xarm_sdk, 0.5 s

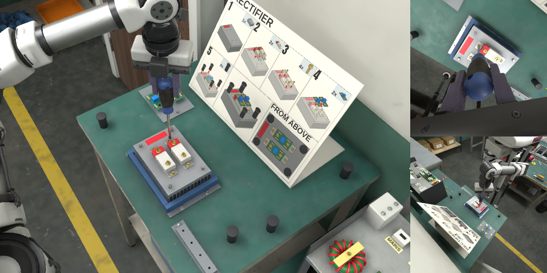R 588 318 241, -1 1 -100, 86 -51 -1, 33. Base. Camera 429 -288 906, 23 55 -80, 93 -38 0
arm.set_servo_cartesian([587.6, 318.2, 241.2, -179.4, -0.1, 59.3])
arm.set_gripper_position(254)
base.move(0.0, 0.0, 0.0)

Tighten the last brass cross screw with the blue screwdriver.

arm.set_servo_cartesian([583.2, 318.3, 237.2, -179.6, -0.3, 110.0])
arm.set_gripper_position(186)
base.move(-0.1, 0.0, 0.0)
